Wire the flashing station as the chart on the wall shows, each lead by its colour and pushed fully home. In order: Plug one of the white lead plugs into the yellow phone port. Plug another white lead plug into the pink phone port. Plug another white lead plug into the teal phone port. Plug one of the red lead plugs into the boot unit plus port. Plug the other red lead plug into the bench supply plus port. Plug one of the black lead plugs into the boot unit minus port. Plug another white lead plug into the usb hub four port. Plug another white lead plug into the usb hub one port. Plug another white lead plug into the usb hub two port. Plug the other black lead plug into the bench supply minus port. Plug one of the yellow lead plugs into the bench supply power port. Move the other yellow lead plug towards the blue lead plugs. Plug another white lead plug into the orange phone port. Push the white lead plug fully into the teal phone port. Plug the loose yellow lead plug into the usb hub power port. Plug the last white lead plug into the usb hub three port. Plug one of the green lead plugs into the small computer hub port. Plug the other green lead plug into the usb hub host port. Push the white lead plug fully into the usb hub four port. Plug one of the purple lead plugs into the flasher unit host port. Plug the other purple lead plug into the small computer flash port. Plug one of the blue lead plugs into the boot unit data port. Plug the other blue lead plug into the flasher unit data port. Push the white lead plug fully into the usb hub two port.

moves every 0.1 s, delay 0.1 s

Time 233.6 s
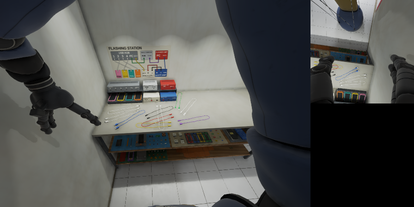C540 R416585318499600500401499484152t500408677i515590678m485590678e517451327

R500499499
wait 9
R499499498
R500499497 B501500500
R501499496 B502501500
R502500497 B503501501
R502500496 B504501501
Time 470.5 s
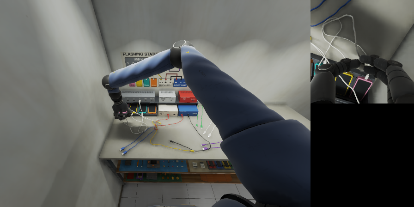C540 R435665395501600508406504466001t500484661i515502659m485514660e532534377

R498531466498486500500e494517501
R499532476502491500500
R500529487505496500500
R500522495505498500500
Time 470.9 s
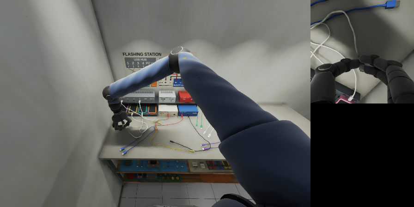C540 R435678381500600506415503448001t500484661i515502659m485514660e530541378

R500514498504499500500
R499507498t500508494i500500498m500495497
Rt500499498i500512501m500502499
Rt500493498i500518501m500508500
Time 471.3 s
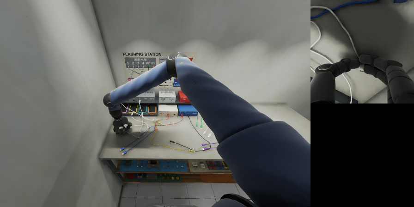C540 R435686380500599511416506447001t500484661i515502659m485514660e528545377

Rt500491498i500518501m500508500
hold
Rt500497500i500505501
hold
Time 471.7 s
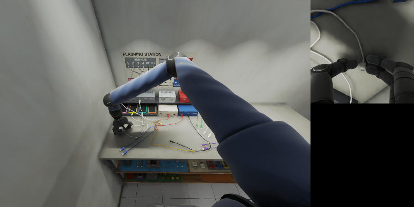C540 R435686380500599511416506447023t500476658i515521660m485522660e528545377

hold
R499501500494500500500
R499503501489500500500
R500505501491500500500
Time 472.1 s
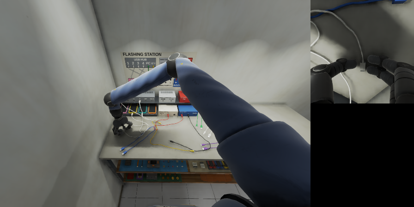C540 R435686380500600505416503446024t500476659i515523660m485523660e528546378

R500505500
hold
hold
hold
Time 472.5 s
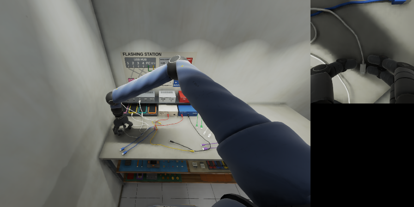C540 R435688380500600500416500446024t500476659i515523660m485523660e529549378

hold
hold
R499500500
hold
R499500499
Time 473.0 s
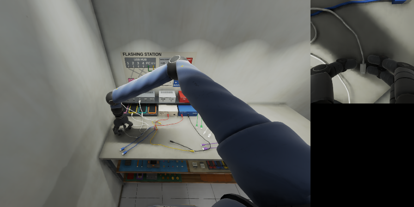C540 R435688381500600500416500446024t500476659i515523660m485523660e529549378

hold
hold
R499499498500498500500
R499500497500496500500
R498500497501496500500e496499499
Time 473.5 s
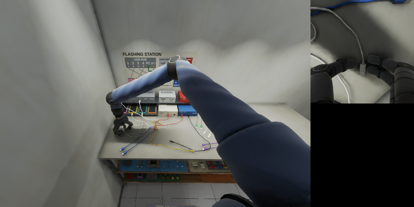C540 R435688380500600500416500445024t500476659i515523660m485523660e529549378

R498500497501496500500e495497499
R499500497
hold
hold
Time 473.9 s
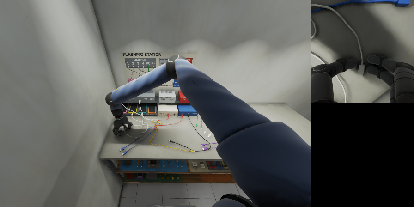C540 R435689380500600501419500441024t500476659i515522660m485523660e528548378

Rt500506500i500496500m500496500
Rt500507500i500495500m500495500
Ri500495500m500495500
Rt500503500i500495500m500495500
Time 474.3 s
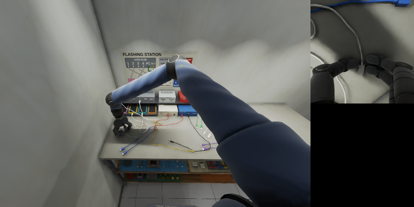C540 R435689380500600500419500441015t500481659i515519660m485519660e528548378

Rt500502500i500495500m500495500
Rt500502500i500495500m500495500
Rt500498500i500495500m500501500
Ri500495500m500501500
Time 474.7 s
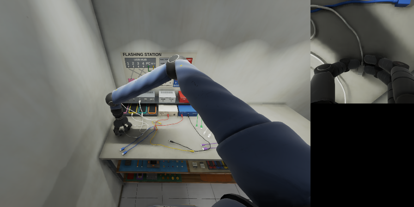C540 R434689380500600500419500441008t500483659i515513660m485515660e528548378

Ri500495500
Rt500501500i500501500
Rt500505499i500499499m500497499
Rt500505498i500499499m500496499
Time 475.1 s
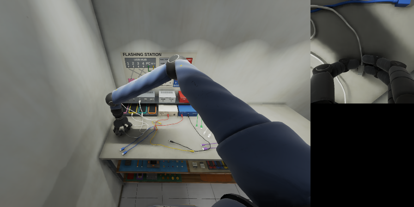C540 R435689380500600500419500441008t500482658i515509660m485516660e528548378

Rt500503499m500497499
Rt500503499m500497499
Ri500498499m500496499
Rt500504498i500497499
Rt500505498
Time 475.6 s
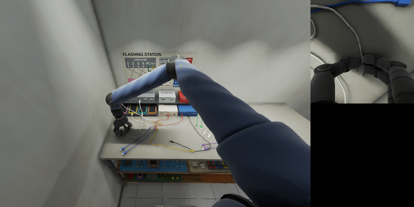C540 R435689380500600501419500441005t500484658i515509659m485515660e528548378

Ri500497498m500495498
Rt500506497i500496498m500494498
R499498499
R499491499
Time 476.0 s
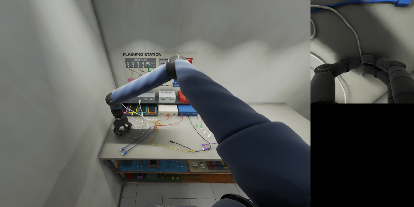C540 R435689380500600501419500441004t500484658i515508659m485514660e528548378

R499481500
R500471506500503499500t500504498i500498499m500495498
R500464514500507499500
R500460524500512500500t500505498i500497499e506479499
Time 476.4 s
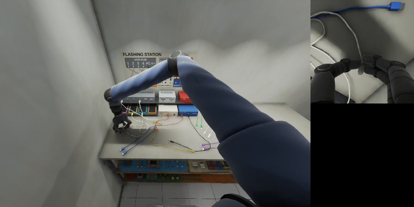C540 R435680382500600501417501444004t500484658i515508659m485514660e529544378

R501458532500516500500
R500458537500518500500
R500460540501518499500t500505497
R500467544501517499500t500506497i500496498m500494498
